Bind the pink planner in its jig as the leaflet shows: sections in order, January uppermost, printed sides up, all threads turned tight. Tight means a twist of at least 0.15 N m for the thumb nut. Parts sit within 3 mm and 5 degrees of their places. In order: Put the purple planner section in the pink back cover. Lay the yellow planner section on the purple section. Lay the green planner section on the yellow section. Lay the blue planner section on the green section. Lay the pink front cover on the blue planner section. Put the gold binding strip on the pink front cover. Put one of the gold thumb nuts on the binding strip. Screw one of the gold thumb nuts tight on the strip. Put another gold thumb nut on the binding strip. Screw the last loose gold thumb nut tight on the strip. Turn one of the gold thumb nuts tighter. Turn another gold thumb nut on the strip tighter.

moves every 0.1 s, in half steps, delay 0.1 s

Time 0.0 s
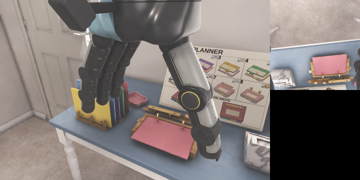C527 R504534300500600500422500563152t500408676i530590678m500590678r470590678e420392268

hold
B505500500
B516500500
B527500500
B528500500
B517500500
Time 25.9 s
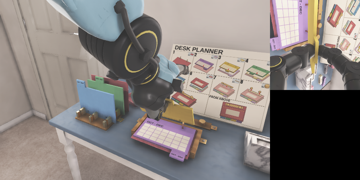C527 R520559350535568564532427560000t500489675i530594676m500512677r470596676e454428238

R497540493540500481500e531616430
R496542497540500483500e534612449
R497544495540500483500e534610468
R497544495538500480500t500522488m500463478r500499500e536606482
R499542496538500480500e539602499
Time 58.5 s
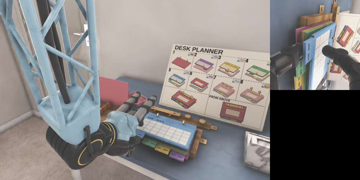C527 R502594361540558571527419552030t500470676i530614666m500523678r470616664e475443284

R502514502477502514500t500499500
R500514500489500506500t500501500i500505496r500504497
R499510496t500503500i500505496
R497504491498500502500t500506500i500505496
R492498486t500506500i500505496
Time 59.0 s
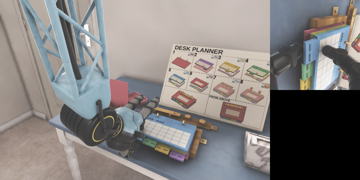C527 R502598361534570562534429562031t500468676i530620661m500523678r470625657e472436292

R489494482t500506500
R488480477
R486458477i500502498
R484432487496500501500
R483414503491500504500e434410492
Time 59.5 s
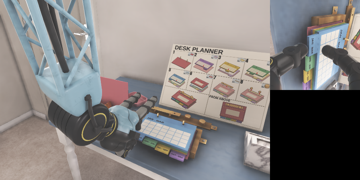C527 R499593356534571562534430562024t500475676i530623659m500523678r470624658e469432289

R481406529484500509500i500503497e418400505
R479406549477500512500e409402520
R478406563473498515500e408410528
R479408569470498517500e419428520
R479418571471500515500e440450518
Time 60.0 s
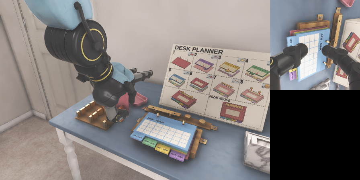C527 R494571364528582550540442572024t500475676i530622659m500522678r470624658e448408292

R476434579473500515500e461472523
R471460590475500514500e486492546
R465482603475498514500
R466500610475498512500
R464510609477500512500
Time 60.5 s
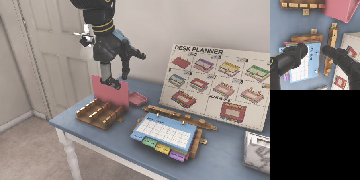C527 R488557384517594530545466582024t500475676i530622659m500522678r470624658e439401302

R464512607479500513500
R464514607480500511500
R465516601480500509500
R469516592482500509500e516552580
R478520567487500506500
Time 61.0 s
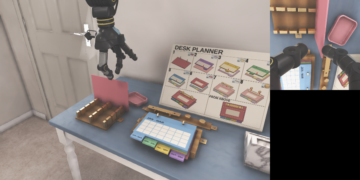C527 R478561413505599509548489587024t500475676i530622659m500522678r470624658e443412326

R487522540493500505500
R492518519
R499512506
hold
hold
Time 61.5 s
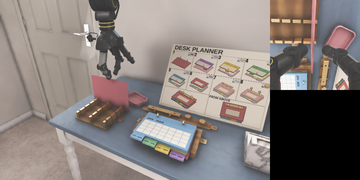C527 R475566421502600504548495587024t500475676i530622659m500522678r470624658e446420336

hold
R498516498t500501500i500502498m500498500
R499532496500498500500t500504500m500495500
R498536498m500495500
R500528500t500504500i500503497m500495500
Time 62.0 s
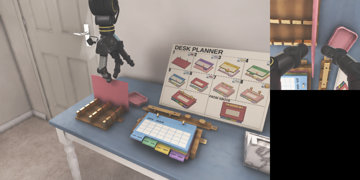C527 R475570421502600505547495588020t500477676i530621660m500520678r470624658e447421337

R500514500t500504500m500495500
R500506498t500504500m500495500
Rt500504500m500495500
Rt500504500m500495500
Rt500504500m500495500
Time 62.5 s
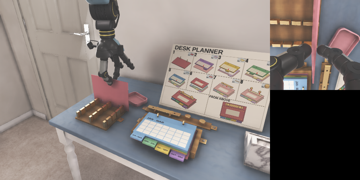C527 R475573420502600505547495588007t500482676i530621660m500513678r470624658e448423338

Rt500504500m500495500
Rt500504501m500496500
Rt500501500m500499499
R500498500t500508496i500502498m500486493r500499500
R500490500t500516491i500499501m500472484r500496503
R500478500t500523487i500495504m500463477r500492506
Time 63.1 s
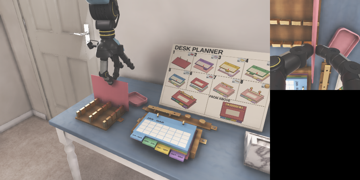C527 R475572421502600505547495588000t500486676i530621661m500509678r470623658e448423338

R500458500i500493506r500493506
R502444498i500492506r500495504
R518440489i500493505r500497502
R538448480i500495503r500497502e504484464
R565462465e520496457
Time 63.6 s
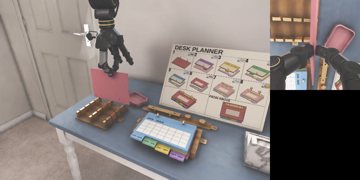C527 R476564420503600505547494588000t500488675i530612668m500507677r470612668e445417334

R586476453i500501499r500497502e529506454
R599482447e533510453
R603482446e535514455
R603482446e534516457
R602484443e532516457
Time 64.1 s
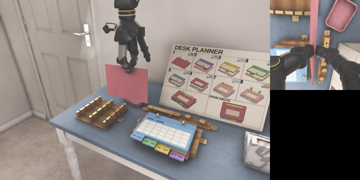C527 R495555410502600505547495588000t500488674i530603673m500507677r470607671e451418323

R592484440503500496500e525510452
R579488433507500493500e517500440
R555492423518502489500
R530496412525502486500
R512500409529500485500e475454404
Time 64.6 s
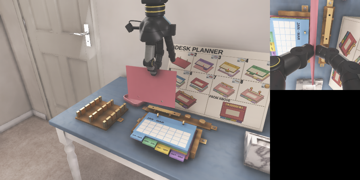C527 R519552392506599511547488587000t500488674i530603673m500507677r470607671e457419308

R504502413529500485500e475460404
R502502421527500485500e481474401
R501502425525500486500e490488401
R503504429525500488500e494500399
R502508435525500488500
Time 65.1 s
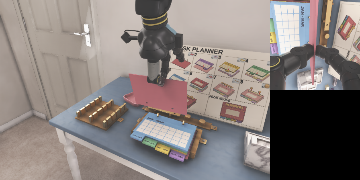C527 R521552373518593531544464582000t500488674i530603673m500507677r470607671e452411283

R503512440526500489500
R502512443529500487500
R502522454531500485500
R501532470535500484500
R501540482538500482500
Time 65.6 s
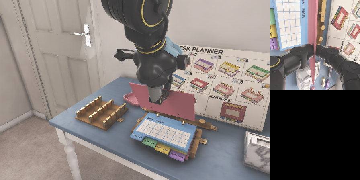C527 R522554358528581551539441571000t500488674i530603673m500507677r470607671e452417256

R503542486538500482500e538612391
R500544490538500480500e537616407
R499544496538500480500e535620421
R499546492538502482500e532620437
R497546491538502482500e531616455
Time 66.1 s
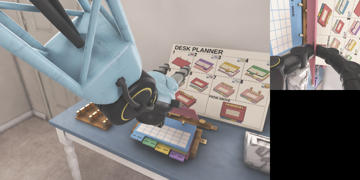C527 R522565354541553574526415546000t500488674i530603673m500507677r470607671e461443231

R499546494538500480500e533612474
R499546494538500480500e536608492
R501546494535500484500e532610494
R499546496531500485500e520618479
R501544496522500490500
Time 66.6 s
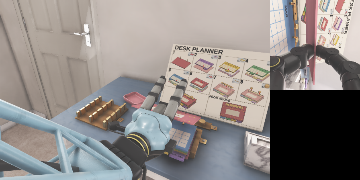C527 R522574353547523585512403519000t500488674i530603673m500507677r470607671e469470225

R500540498511500494500
R500530500505500497500
R498520500
R500510500
hold
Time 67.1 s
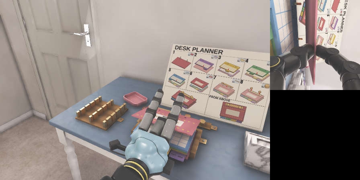C527 R522584352547508588506400506000t500488674i530603673m500507677r470607671e471487222

hold
hold
R500504498502498500500
R502510498504496501500
R502512500504496501500
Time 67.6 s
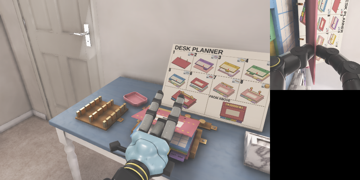C527 R522585352547508588506400505000t500488674i530603673m500507677r470607671e471488223

R500510502
R498508500
R500506500
R502504500
R502504502
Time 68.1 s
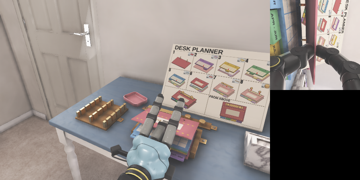C527 R523587352545506589506400504000t500488674i530603673m500507677r470607671e472491223

R500502500
R500500498
R498500498498500502500
R496500499
hold
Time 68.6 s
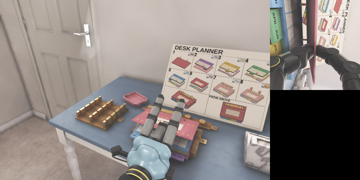C527 R523587352545507589506400505000t500488674i530603673m500507677r470607671e472491223

R499500504498500500500
R501498504
R503498505498500502500
R502500500
R502500500498500502500e498496498
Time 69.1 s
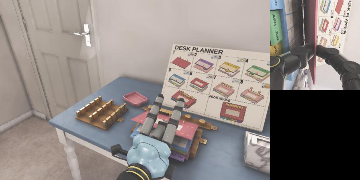C527 R523587352545509589507400507000t500488674i530603673m500507677r470607671e472489224

R500500500498500502500e497500495
Re498498498
hold
hold
R500496502489500504500t500516493i500504498m500472485
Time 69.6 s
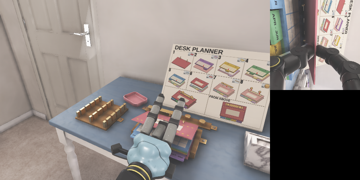C527 R523588352545511589508401508000t500488674i530603673m500507677r470607671e472488224

R501490504478500510500t500506498i500501499m500490496
R501490506471502513500t500499500i500501500m500499500
R503496507469502515500i500499501m500501500
R503502507469500515500t500499499
R503504507471500513500m500500499
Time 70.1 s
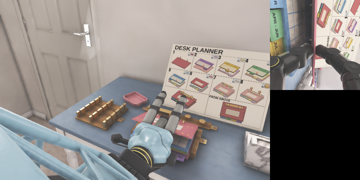C527 R523587353544532584517405527000t500486675i530604673m500509678r470607671e473473230

R501510504471500513500t500497500i500502499m500503499r500502499
R499512504469500515500t500492501i500508494m500510500r500507495
R498510502469502515500t500486501i500514490m500515500r500512491
R496508497469502513500t500485501i500510492m500511501
R495510493471500513500t500487500
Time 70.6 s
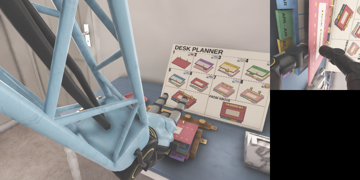C527 R523590353539555574527416547014t500479675i530608670m500517678r470610669e473454246

R497510493471500513500t500491500i500512490m500501500
R494512489480502511500t500492501r500505496
R494506491489500504500t500498501i500512490r500505496
R492504486496500501500t500504500r500505496
R494502489t500505501r500505496
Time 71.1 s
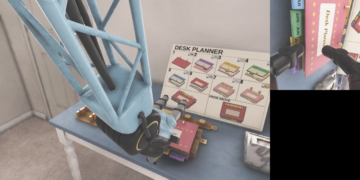C527 R522592350534571562534429562031t500469675i530620661m500522678r470619662e472443258

R492500488i500505496r500505495
R491496482t500503501i500505496r500504496
R490480478t500503500i500503497r500504496
R487462479
R486446489495500503500t500502500i500501499
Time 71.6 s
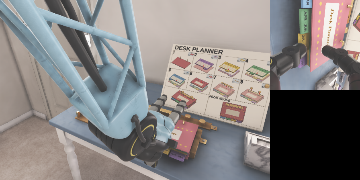C527 R519590346534571562534429562026t500473676i530623658m500522678r470621660e470440255

R487442504489500506500i500503497
R488452534482500511500
R490468557475500514500r500505496
R491480570470500517500
R493484574469500517500
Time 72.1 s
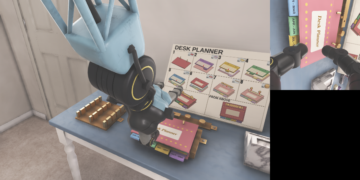C527 R516579351529579553538439570024t500475676i530622659m500523678r470622660e462426264

R492486576467500516500r500501499
R492488580466498518500
R491488582466500518500
R492490580466500518500
R490488579467500516500
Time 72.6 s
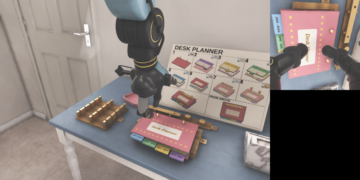C527 R514576369515595529546467583024t500475676i530622659m500523678r470625656e461421291

R491490574469500515500
R494492558475500512500
R495496540482500509500
R499498518
R499500506
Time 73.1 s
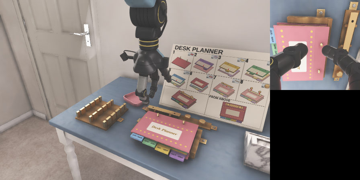C527 R512574385502600505548494587024t500475676i530622659m500523678r470625657e462426311

R500500500
hold
hold
Rt500493502i500500499m500507502r500496503
Rt500473507i500493506m500523505r500487510
Rt500452505i500481513m500546505r500477516
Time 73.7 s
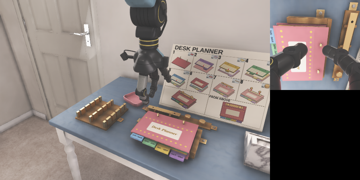C527 R512574386503600505548495588029t500473677i530620661m500525679r470623658e462427312

Rt500440498i500474515m500551501r500471517
Rt500454495i500478512m500547495r500476513
Ri500485507m500529494
Rt500486496
Rt500493497i500497501r500498501
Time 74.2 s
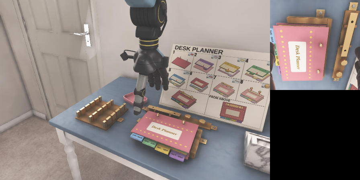C527 R512574386503600505548495588152t500412678i530593678m500588679r470592677e462427312

Rt500498498i500498500m500500499r500498500
R501500504t500503499i500495500m500495500r500495500
R503502507t500507499i500492500m500492500r500492500
R506504513t500509500i500490500m500490500r500490500
R511504520t500511500i500490500m500490500r500490500
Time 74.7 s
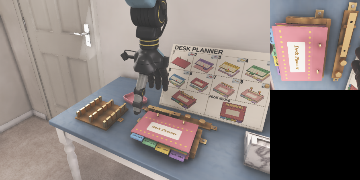C527 R513575386502600505548495588147t500413676i530584679m500584678r470584678e462427313

R514504525t500509500i500490500m500490500r500489500
R513506527t500508500i500489500m500489500r500489500
R513506527t500506500i500489500m500489500r500489500
R513508527t500506500i500489500m500489500r500489500
R515506527t500507499i500489500m500489500r500489500
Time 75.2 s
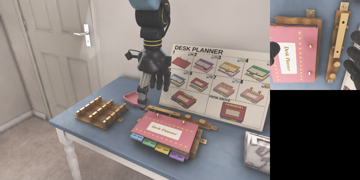C527 R516576393502600505548495588119t500425677i530568678m500567678r470567678e464431317

R513506527t500508499i500489500m500489500r500488500
R513506527t500508499i500489500m500489500r500488500
R513506527t500509500i500489500m500489500r500488500
R513508527t500510500i500489500m500488500r500488500
R513508527t500510500i500489500m500488500r500488500
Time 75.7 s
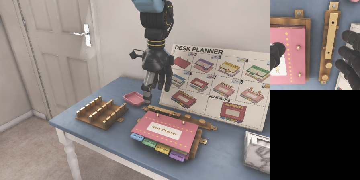C527 R519577399502600505548495588095t500434676i530553678m500553678r470552678e466437322

R513506527t500511500i500488500m500488500r500488500
R513504527t500510500i500488500m500488500r500488500
R515506527t500510500i500488500m500488500r500488500
R515508527t500511500i500488500m500489500r500495500
R513508527t500512500i500494500m500494500r500495500
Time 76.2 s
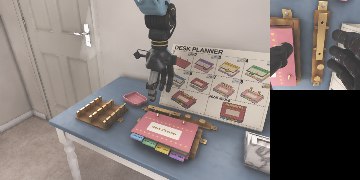C527 R524579407502600505548495588061t500450676i530535679m500534678r470533678e468442327

R510510524t500512500i500495500m500496500r500496500
R509516518t500512500e508524512
R506522511t500508500i500499500r500499500e511526508
R503530507t500505499i500496499m500497499r500496499
R502534502500500500500t500501500i500500499m500500499r500499500
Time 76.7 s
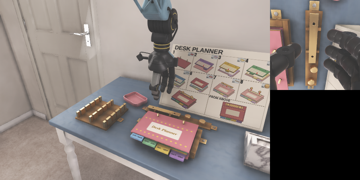C527 R526584412502600505548495588041t500464676i530529678m500529678r470529678e469449330

R500536500t500504500m500501500
R500538500t500505499i500499500m500499500r500499500
R500536502t500512497i500495499m500495499r500495499
R498534500t500502500i500500501m500500501r500501500
R498526500m500502500
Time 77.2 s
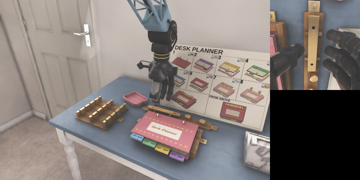C527 R526593412502600504548495588031t500472675i530526677m500526677r470526678e471455333

R500516500i500503501
R502506500
hold
R500500498
hold
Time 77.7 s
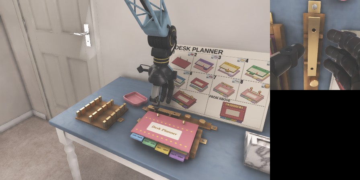C527 R526596412502600505548495588036t500470676i530528678m500529678r470528678e472457334

hold
R500510498
R498524498
R498532498
R500528500
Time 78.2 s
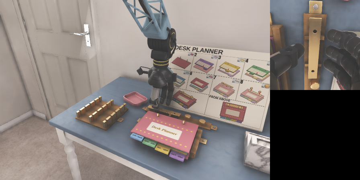C527 R526599411502600505548495588036t500470676i530528678m500529678r470528678e472458334

R500520500
R500514500500498498500
hold
hold
hold
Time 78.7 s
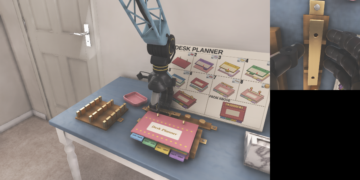C527 R526603411503600505547495588036t500470676i530528678m500529678r470528678e473461335

Rt500503500i500496499m500498500r500498500
Rt500506500i500494499m500494500r500494500
Rt500509500i500495500m500491500r500491500
Rt500505500i500496500m500490500r500495500
Rt500505500i500496500m500496500r500495500
Rt500504500i500495500m500496500r500496500
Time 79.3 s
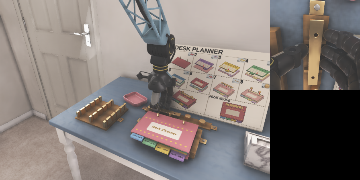C527 R526603411503600505547495588022t500476676i530523678m500521678r470521678e473461335

Rt500501500i500499500m500501500r500500501
Rt500504498m500497499r500499499
Rt500508496i500498498m500495498r500497498
Rt500512495i500495498m500493498r500494497
Rm500493498
